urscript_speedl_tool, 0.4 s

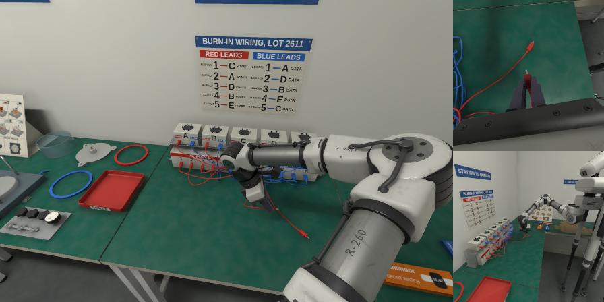R 140 550 398, 53 84 -14, -6 -13 -99, 11. Base. Head 7 39. Camera 657, 0 63 78, 100 0 0

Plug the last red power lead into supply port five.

speedl(in_tool([-0.135, -0.112, -0.092, 0.88, 0.13, -1.16]), a=5)
rq_move(255)
set_base([0.000, 0.000, 0.000])
set_head([0.00, 0.00])
